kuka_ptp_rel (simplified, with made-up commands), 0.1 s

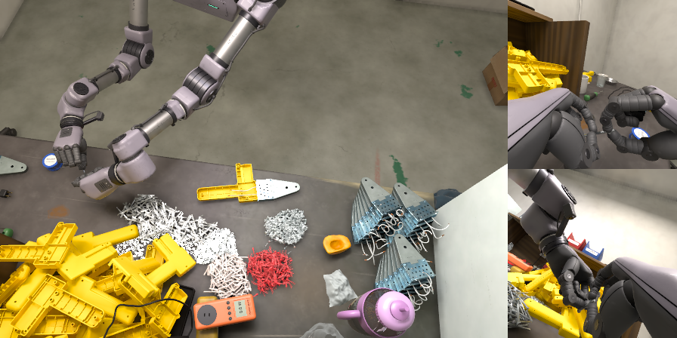R joints 24 -3 92 58 -44 -49, 686 -86 128, 62 51 -59, 50 33 80, 0, tips 15 36 108, 21 54 109, 5 43 74, -11 40 65, -27 37 59. L joints 50 -17 54 36 -64 2, 696 -77 110, -15 -72 -68, -95 30 -10, 0, tips 15 -40 108, 21 -52 110, 5 -45 64, -12 -43 57, -28 -40 52. Torso joints 343. Base. Camera 897 546 1132, -40 -15 -91, -42 91 3

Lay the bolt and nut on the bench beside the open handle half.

R: SET_thumb({thumb_x -0.1, thumb_y 1.4, thumb_z 0.4})
R: SET_index({index_x 0.0, index_y -1.5, index_z 1.6})
R: SET_ring({ring_x 0.0, ring_y 0.0, ring_z -1.0})
L: PTP_REL {A1 -0.07, A2 0.00, A3 0.11, A4 -0.03, A5 -0.05, A6 0.02}
